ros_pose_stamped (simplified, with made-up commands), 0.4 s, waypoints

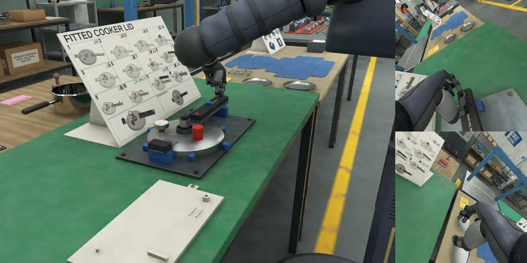R 419 -437 312, 0 0 -100, 100 0 0, 40, tips 15 19 124, 24 75 125, 6 74 125, -10 40 66, -21 39 60. L 492 -24 78, -12 2 -99, -30 95 6, 7, tips 18 -31 107, 19 -61 108, 6 -45 63, -10 -42 56, -21 -41 51. Camera -139 1005 457, 53 -75 -39, -82 -58 -1
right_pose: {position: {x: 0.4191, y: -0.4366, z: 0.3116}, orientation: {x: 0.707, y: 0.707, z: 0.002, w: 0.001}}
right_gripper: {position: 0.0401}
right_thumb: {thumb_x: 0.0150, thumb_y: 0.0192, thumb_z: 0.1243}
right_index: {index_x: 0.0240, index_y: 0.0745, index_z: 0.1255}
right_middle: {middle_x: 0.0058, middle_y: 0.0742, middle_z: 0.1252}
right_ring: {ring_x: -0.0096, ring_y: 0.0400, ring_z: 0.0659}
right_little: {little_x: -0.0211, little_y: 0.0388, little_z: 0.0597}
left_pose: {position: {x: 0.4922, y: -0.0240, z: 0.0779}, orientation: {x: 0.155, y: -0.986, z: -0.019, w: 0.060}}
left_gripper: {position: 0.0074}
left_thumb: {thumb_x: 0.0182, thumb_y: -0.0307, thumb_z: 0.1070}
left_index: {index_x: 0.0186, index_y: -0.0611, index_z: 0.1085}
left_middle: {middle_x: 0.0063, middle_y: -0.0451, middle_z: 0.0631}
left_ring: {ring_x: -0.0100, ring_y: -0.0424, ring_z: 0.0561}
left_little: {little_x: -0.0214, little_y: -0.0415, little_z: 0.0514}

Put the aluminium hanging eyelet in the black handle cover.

right_pose: {position: {x: 0.4191, y: -0.4363, z: 0.3116}, orientation: {x: 0.707, y: 0.707, z: 0.001, w: 0.002}}
right_gripper: {position: 0.0407}
right_thumb: {thumb_x: 0.0152, thumb_y: 0.0188, thumb_z: 0.1243}
right_ring: {ring_x: -0.0097, ring_y: 0.0400, ring_z: 0.0654}
right_little: {little_x: -0.0208, little_y: 0.0388, little_z: 0.0597}
left_pose: {position: {x: 0.4922, y: -0.0240, z: 0.0718}, orientation: {x: 0.155, y: -0.986, z: -0.020, w: 0.061}}
left_gripper: {position: 0.0000}
left_thumb: {thumb_x: 0.0188, thumb_y: -0.0386, thumb_z: 0.1029}
left_index: {index_x: 0.0199, index_y: -0.0524, index_z: 0.1040}
left_middle: {middle_x: 0.0063, middle_y: -0.0452, middle_z: 0.0630}
left_ring: {ring_x: -0.0102, ring_y: -0.0426, ring_z: 0.0557}
left_little: {little_x: -0.0210, little_y: -0.0415, little_z: 0.0515}
